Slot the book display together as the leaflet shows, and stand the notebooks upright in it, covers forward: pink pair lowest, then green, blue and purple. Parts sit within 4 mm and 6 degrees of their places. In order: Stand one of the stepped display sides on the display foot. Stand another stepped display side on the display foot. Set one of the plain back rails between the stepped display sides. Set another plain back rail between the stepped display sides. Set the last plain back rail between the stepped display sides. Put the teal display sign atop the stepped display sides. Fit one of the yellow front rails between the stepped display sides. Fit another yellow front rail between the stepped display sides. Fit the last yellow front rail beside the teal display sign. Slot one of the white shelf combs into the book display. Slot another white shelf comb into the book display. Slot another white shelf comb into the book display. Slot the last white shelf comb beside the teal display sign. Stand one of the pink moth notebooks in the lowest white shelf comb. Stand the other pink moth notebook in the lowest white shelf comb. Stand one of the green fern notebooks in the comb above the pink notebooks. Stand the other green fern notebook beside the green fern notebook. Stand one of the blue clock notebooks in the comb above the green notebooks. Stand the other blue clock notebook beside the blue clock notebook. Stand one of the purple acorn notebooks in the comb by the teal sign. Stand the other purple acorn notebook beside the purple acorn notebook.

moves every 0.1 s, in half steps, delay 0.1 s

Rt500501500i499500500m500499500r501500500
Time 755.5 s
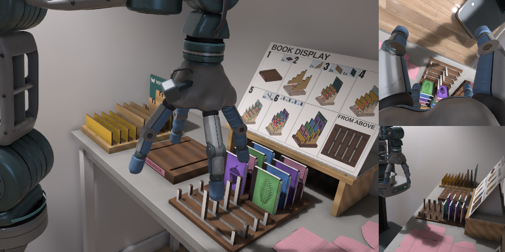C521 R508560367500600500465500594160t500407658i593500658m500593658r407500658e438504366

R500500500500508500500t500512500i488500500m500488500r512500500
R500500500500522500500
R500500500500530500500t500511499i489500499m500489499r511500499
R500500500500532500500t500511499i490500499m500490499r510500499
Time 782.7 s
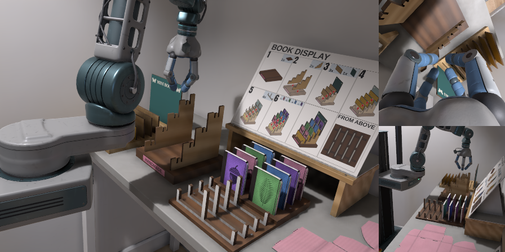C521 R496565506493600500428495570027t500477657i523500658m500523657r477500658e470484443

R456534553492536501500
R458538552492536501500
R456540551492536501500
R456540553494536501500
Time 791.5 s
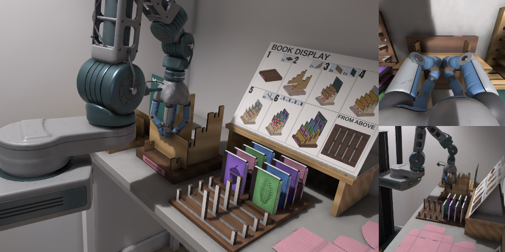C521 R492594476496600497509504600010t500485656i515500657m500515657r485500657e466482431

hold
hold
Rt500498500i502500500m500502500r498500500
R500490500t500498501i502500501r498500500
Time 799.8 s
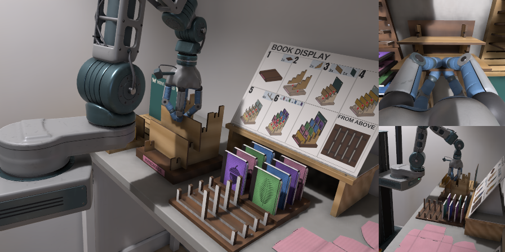C521 R500584483496600496509504600006t500488655i512500656m500513656r487500656e468482434

Ri468501476m499467475r533501476
R500500500i468501476m499467475r533501476
Ri468501476m499467475r533501476
Ri468502476r533501475
Ri468502476m499467474r533502475
Ri468502476m499466474r533502475
Ri468502476m499467474r533502475
Rt500510495i483501490m499482489r518501490
Rt500501500i499500500m500501500r499500500
Rt500498500i502500500m500502500r498500500
Rt500496500i504500500m500504500r496500500
Rt500496499i504500499r497500499
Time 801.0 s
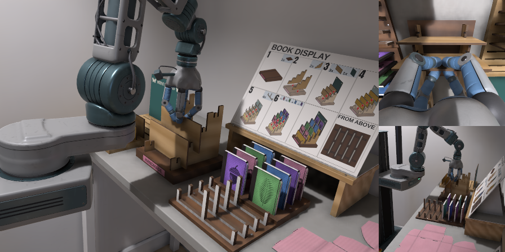C521 R500585483496600496509504600010t500486656i514500657m500516656r484500656e468482434

hold
Rm500502500r498500500
Rt500498501i503500501
R500492500t500497502i504500501m500503501r498500501
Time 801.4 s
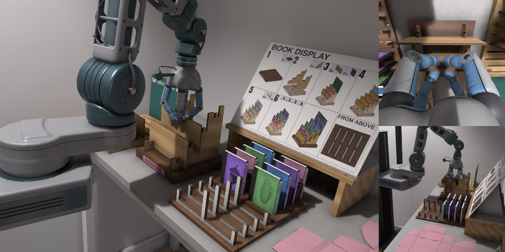C521 R500585483496600496509504600016t500483655i517500656m500518656r482500656e468482434

R500478500t500497502r497500501
R493466505t500497501i503500501m500502501r497500501
R484462518m500502501r498500501
R468462537502500498500
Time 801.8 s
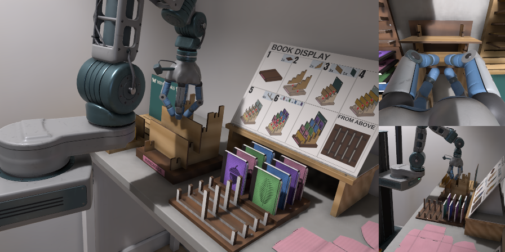C521 R499580484496600497509504600022t500479657i521500657m500521657r479500657e467482432

R454462555
R440466566500500498500
R435472575500500498500
R433488577
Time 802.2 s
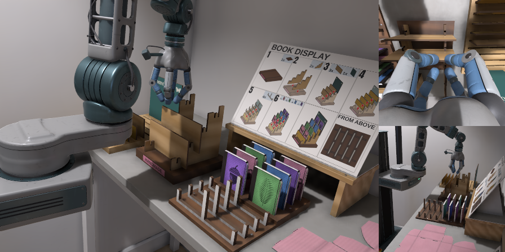C521 R489572496498600498509503600024t500478657i521500657m500522658r478500657e462482435

R431506575502498500500
R432526573502498498500
R434542569504498498500
R434550565504498498500
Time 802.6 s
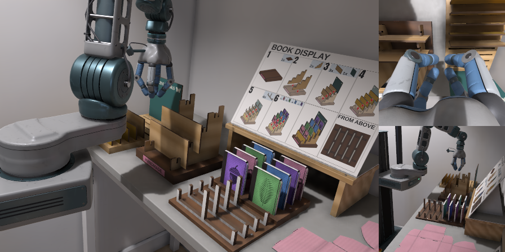C521 R474575512499600498508502600024t500478657i521500657m500522658r478500657e458483446

R437554561
R439556558502500498500
R442554554
R451550547
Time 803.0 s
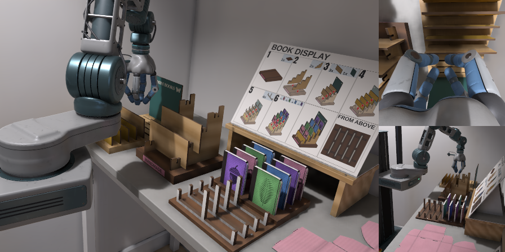C521 R461586524500600499508501600024t500478657i521500657m500522658r478500657e454486460

R460546538502498500500
R473540527
R487536513
R498534504
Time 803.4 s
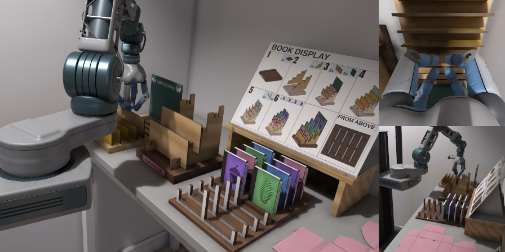C521 R453596532500600499507501600024t500478657i521500657m500522658r478500657e450490471

R502532500
R500522500
R500510498
R500502498
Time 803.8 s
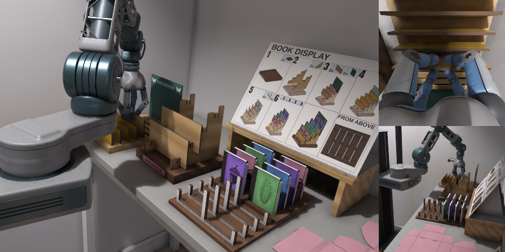C521 R453602532500600500507500600024t500478657i521500657m500522658r478500657e450492475

hold
hold
Rt500504500i496500500m500495500r505500500
hold
Rt500504500i495500500m500494500r505500500
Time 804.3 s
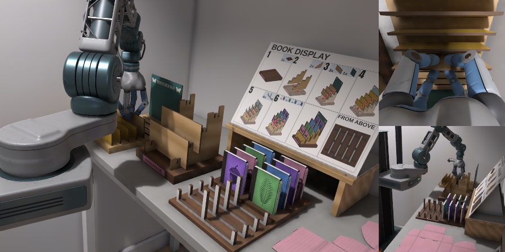C521 R453602532500600500507500600020t500480657i520500657m500520658r480500657e450492475

Rt500504500i495500500m500494500r505500500
Rt500504500i495500500m500495500r505500500
Rt500504500i495500500r505500500
Rt500504498i493500496m500492496r507500496
Rt500513492i479500487m500478486r521500487
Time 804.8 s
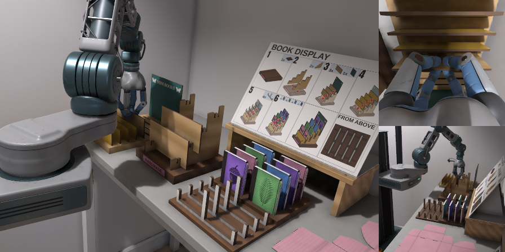C521 R453602532500600500507500600011t500485658i515500658m500515659r485500658e450492475

Rt500521486i468500476m500466475r532500476
Rt500522485i466500474m500465473r534500474
R500488500t500520487i467500475r533500475
R500470500
R502456496
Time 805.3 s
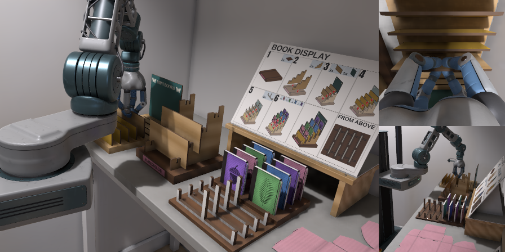C521 R453601532500600500507500600005t500487655i513500656m500512657r488500656e450492475

R507450489
R519442478
R530428463
R538418452500502500500
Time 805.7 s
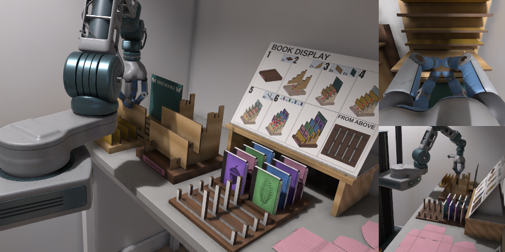C521 R455590530500600500507500600005t500487655i513500656m500512657r488500656e450488468

R540414446
R545416443
R547418441
R553424439
